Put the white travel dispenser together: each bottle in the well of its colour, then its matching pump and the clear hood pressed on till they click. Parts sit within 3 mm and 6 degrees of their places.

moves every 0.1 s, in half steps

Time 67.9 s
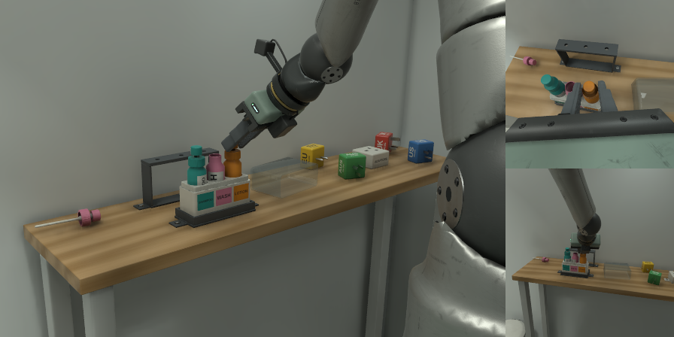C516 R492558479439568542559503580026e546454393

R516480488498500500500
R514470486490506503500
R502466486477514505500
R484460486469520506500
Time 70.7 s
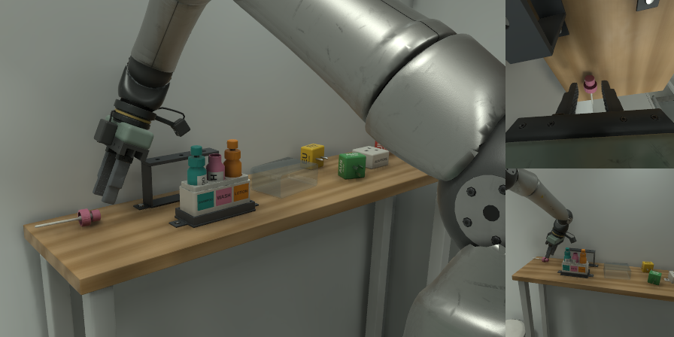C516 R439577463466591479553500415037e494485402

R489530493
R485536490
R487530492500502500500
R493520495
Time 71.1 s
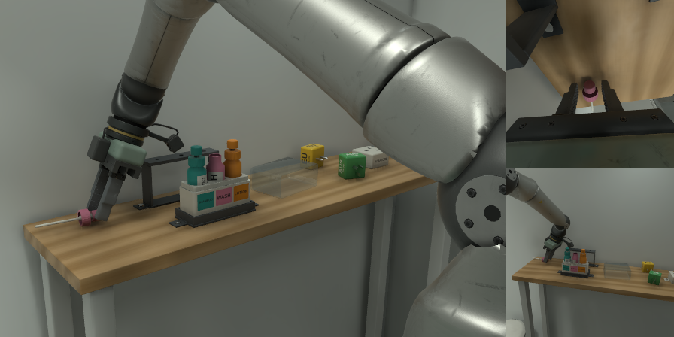C516 R436584461466591478553500415037e492488403

R498510500
hold
R500500500
R500500500500500500473
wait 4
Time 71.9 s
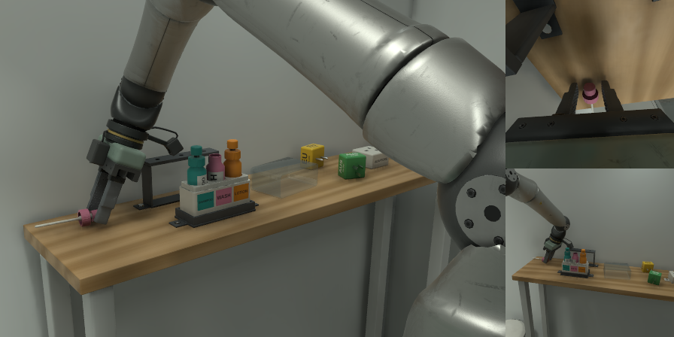C516 R436585461465591478552500415023e492488403

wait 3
R500500500500500500492
hold
hold
R500486500504496502500
R504470498509490505500
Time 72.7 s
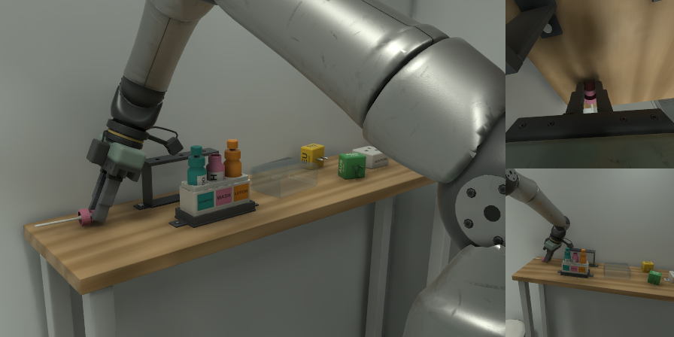C516 R436584461465591479554501416017e492487403

R523452495521478512500e523442475
R539440491532464518500
R556432488542456521500
R561434491546452519500
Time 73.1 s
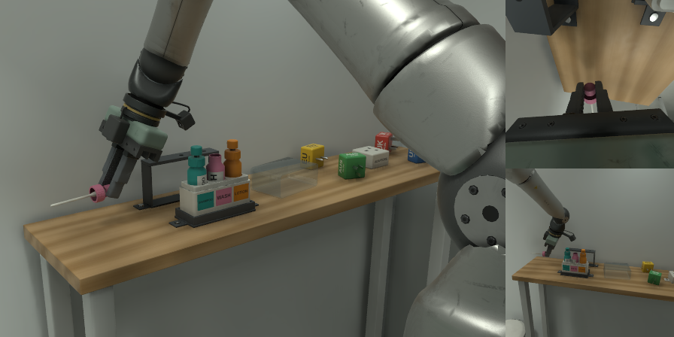C516 R444572460457590491570527434017e502471396

R565438496548452516500
R563440497551452514500
R562440501555452512500
R562440507557452509500
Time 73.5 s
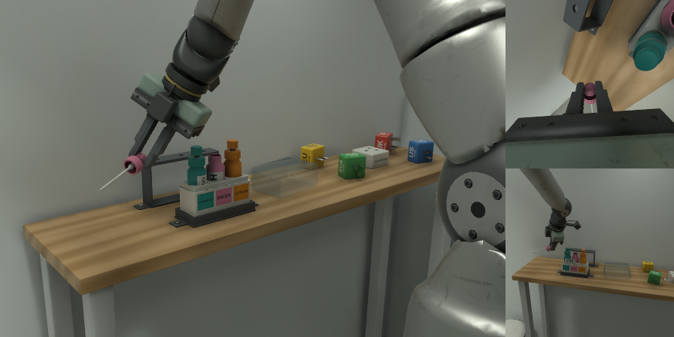C516 R458558459447585509582553478017e519455388

R559440511558454507500
R557440515558456503500
R554440520559460499500
R552440524559462497500
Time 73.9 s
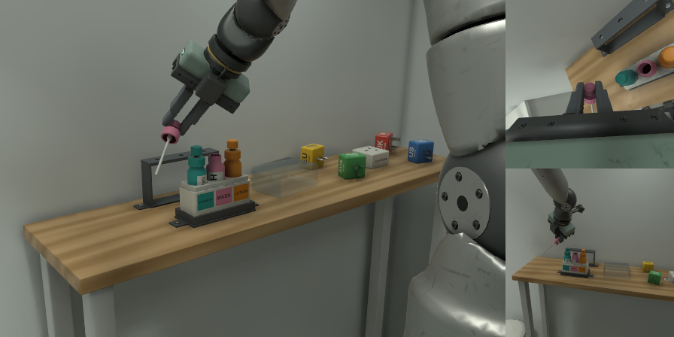C516 R471545462440576526579553529017e534447380

R547444530559462495500
R542446535561464493500
R531456542559468491500
R523470547558472489500
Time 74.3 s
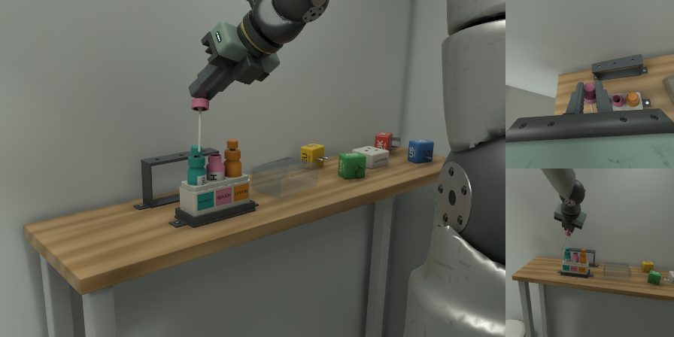C516 R480534470435564541568527568017e543444376

R509492539548478489500
R501508526535484492500
R496514514523492495500
R499514506513496495500
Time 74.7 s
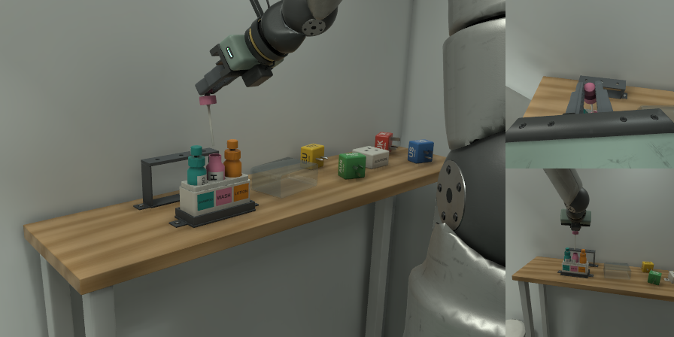C516 R481533476433556549561503580017e544446380

R500508500
R500504500502498500500
hold
hold
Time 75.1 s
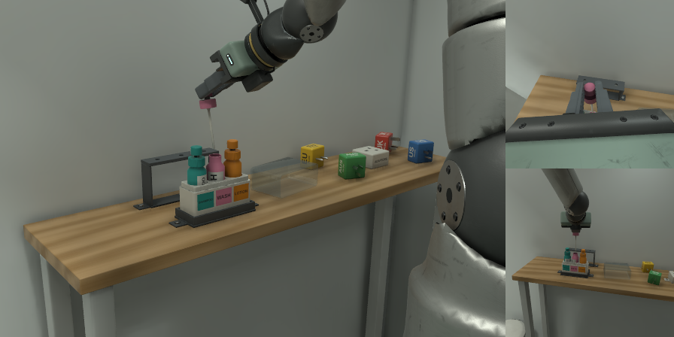C516 R481535476433554550559499581017e544446381

R502518498
R504536496502500500500
R507552495
R507556493
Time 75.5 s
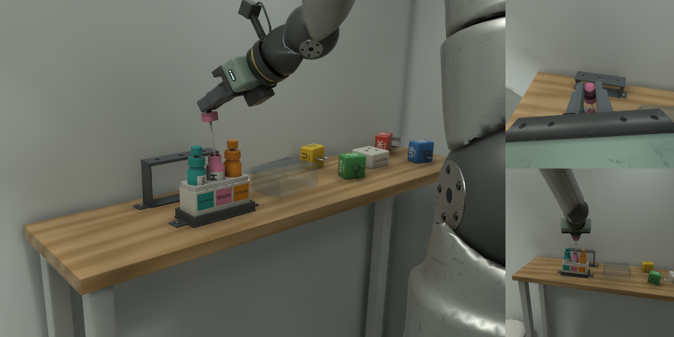C516 R482542476432554550559499581017e544448384

R507556495
R506550497
R504534496
R502520496
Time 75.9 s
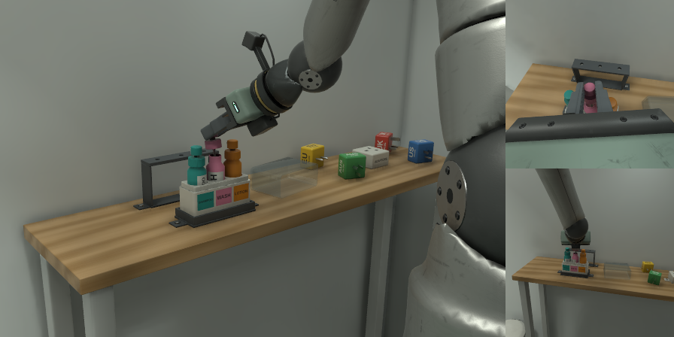C516 R483552475432554550559499581017e543452390

R500508498
hold
hold
hold
R500504500
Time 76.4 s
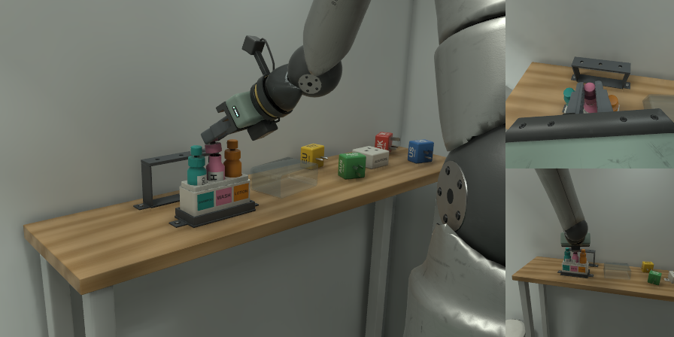C516 R483553475432554550559499581017e543452391

R500508498
R500508498500500502500
R502504498
R504502498
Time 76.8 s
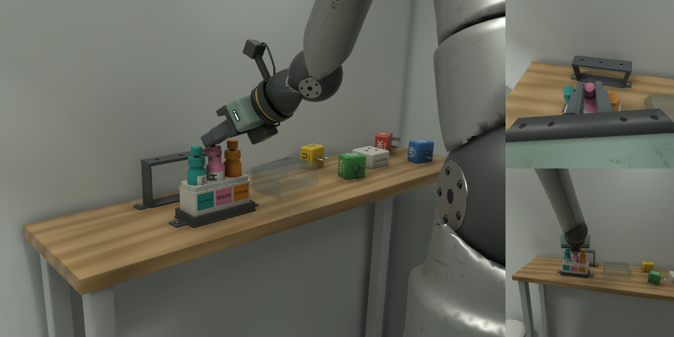C516 R483555474432553550559499581017e543453392

R504500496
R504500496
R504502496
R502504496504500504500
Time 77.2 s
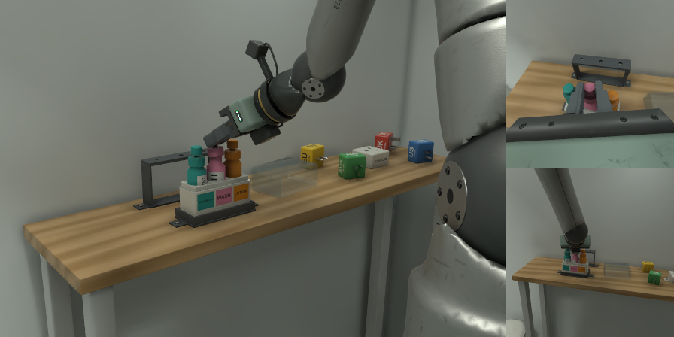C516 R484555474432553550559499581017e543453392

R502504496507500509500
R500504498510500515500
R500502502514500518500
R500502502509500513500
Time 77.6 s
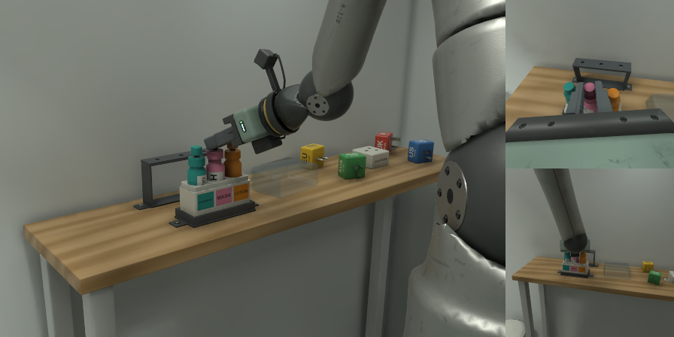C516 R484556473427542554559499581017e544455395

hold
hold
hold
R500510500
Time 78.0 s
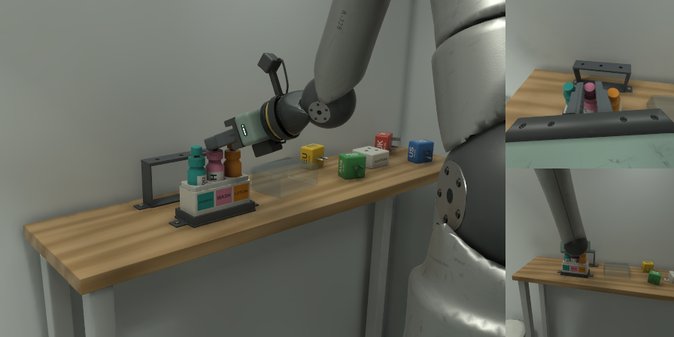C516 R484556473426540554559500581017e544456396

R500518500502500500500
R500522500
R502524500
R500526500
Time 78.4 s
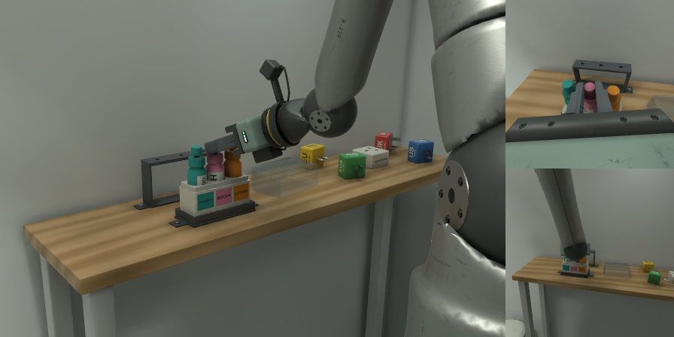C516 R484557473425537555559499581017e544457399

R500522500
R500514500
R500502500
R500492500
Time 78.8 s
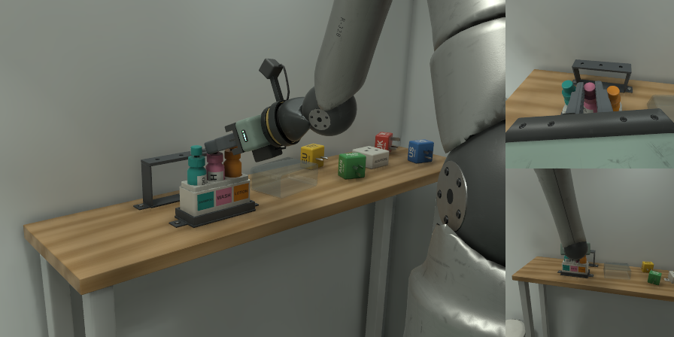C516 R485557473426539555559499580017e544457398

R500486498
R500486500
hold
hold
hold
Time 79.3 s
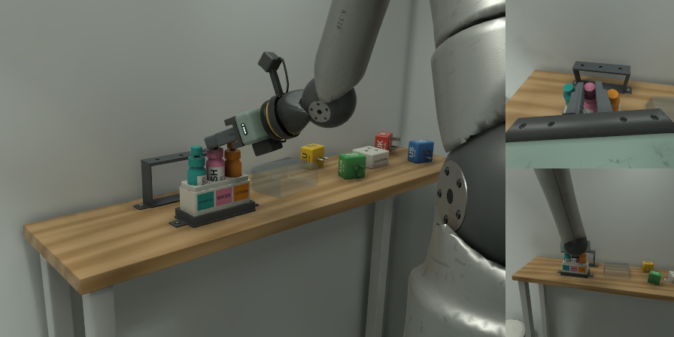C516 R484555473426539555559499581017e544456396

R500506500
R500514498
R500512500
R500506500498500500510
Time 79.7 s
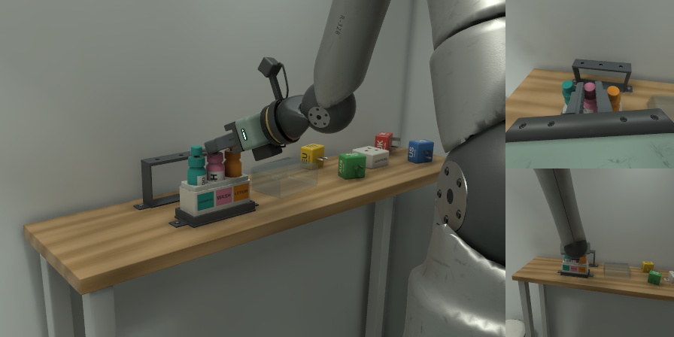C516 R484557473426539555559499581017e543457397

R500502500498500500509
hold
hold
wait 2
R511494491
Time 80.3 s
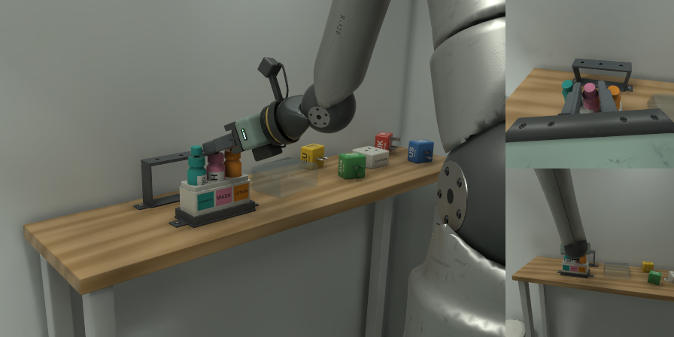C516 R484557473426540555559500581026e543457397

R524488483502500496500
R539486478509494479500
R546488483513490457500
R549492496515484443500
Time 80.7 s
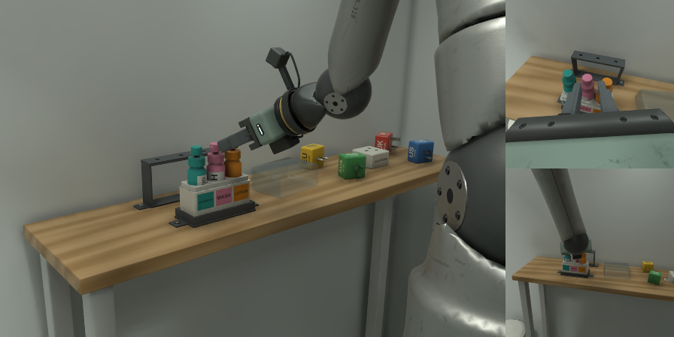C516 R492555470431548554555486582026e544451389

R547498512513480439540
R541502525511480441540
R532506532508480447540
R526508533507480455538
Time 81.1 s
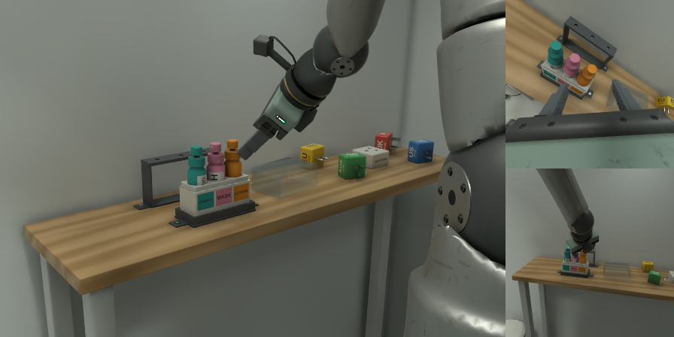C516 R501555474449570550529459587071e542448384

R522510533505480458500
R518510532503480460500
R516512534501478460500
R517516540497472455500
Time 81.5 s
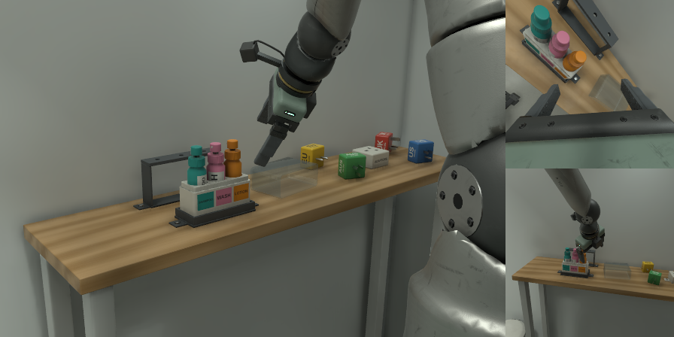C516 R505557481465582545501452588100e535450387

R519520546496466449500
R520524553494464445500
R520526557490462445500
R517532558486460448500
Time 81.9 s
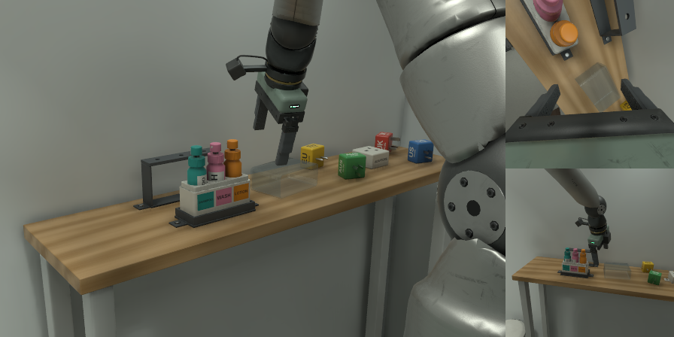C516 R510562493489593534460465585100e520460395

R517536558484460452500
R516538552483464458500
R513538544484468464500
R509532527489478477500
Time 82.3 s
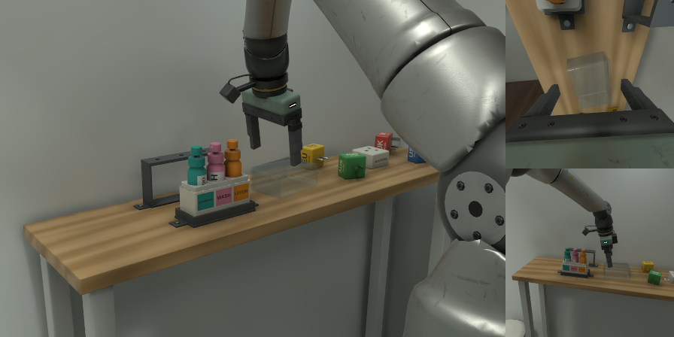C516 R513570504513597521431493572100e511478409

R507524513493488487500
R504510504
R502504502500498498500
R500500500
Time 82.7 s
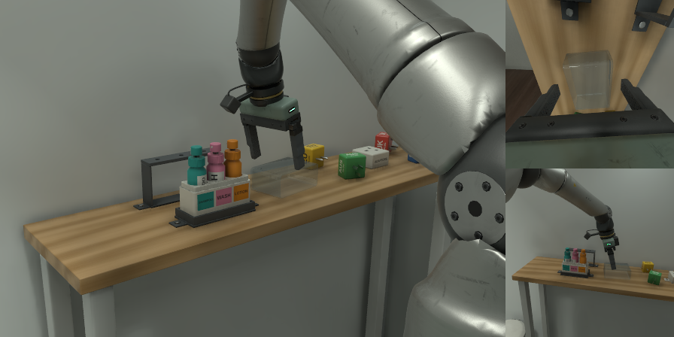C516 R514573506518597519427500568100e510482411

hold
R500502500
R502516502
R503530506
